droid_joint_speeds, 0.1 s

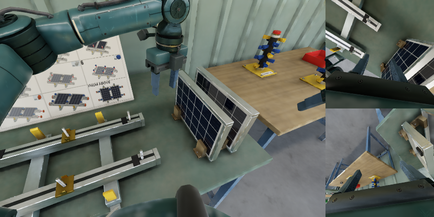R joints 83 82 -64 125 79 -84 41, 437 -352 260, 51 -1 -86, 0 100 -1, 110. L joints 100 18 -87 79 99 -102 -68, 492 64 240, -4 7 -100, 76 -64 -8, 60. Torso joints 395. Base. Head 8 43. Camera 111 12 508, 72 11 -68, 15 -99 0

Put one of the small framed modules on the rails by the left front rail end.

[0.01, 0.00, 0.00, 0.00, 0.00, -0.01, 0.00, 0.00, 0.04, -0.77, 0.10, -0.94, -0.08, 0.06, -0.97, 0.46, -0.002, 0.000, 0.000, 0.00, 0.00, 0.00]
